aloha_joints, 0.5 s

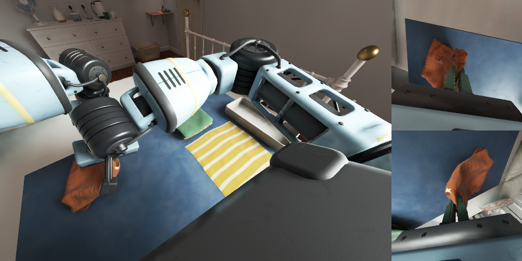R joints 129 14 -94 111 -115 71 -77, 488 69 904, 43 31 -85, -7 95 31, 6. L joints 136 6 -107 67 -82 96 63, 592 79 903, 2 32 -95, 9 -95 -31, 8. Torso joints 334. Base. Head -31 49. Camera 204 -41 1232, 56 -34 -75, -52 -85 0
[2.370, 0.103, -1.867, 1.178, -1.427, 1.684, 1.104, 0.08, 2.244, 0.244, -1.641, 1.942, -1.999, 1.244, -1.340, 0.06, 0.334, 0.000, 0.000, 0.000, -0.549, 0.850]

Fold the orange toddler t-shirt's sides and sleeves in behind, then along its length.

[2.285, -0.032, -1.883, 1.037, -1.458, 1.641, 1.114, 0.06, 2.177, 0.373, -1.704, 2.029, -2.100, 1.189, -1.351, 0.04, 0.334, 0.000, 0.000, 0.000, -0.547, 0.849]
